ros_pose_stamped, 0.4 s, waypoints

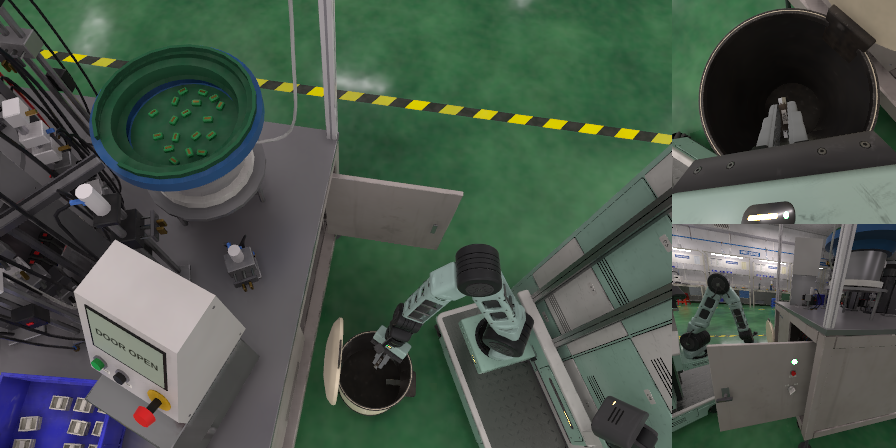R 597 -159 186, 45 33 -83, 61 -79 1, 12. Camera 763 24 1735, -10 -41 -91, -96 27 -2
pose: {position: {x: 0.5966, y: -0.1586, z: 0.1859}, orientation: {x: -0.904, y: -0.310, z: -0.280, w: 0.088}}
gripper: {position: 0.0118}

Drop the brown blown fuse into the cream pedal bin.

pose: {position: {x: 0.5964, y: -0.1420, z: 0.1644}, orientation: {x: -0.895, y: -0.341, z: -0.270, w: 0.099}}
gripper: {position: 0.0518}
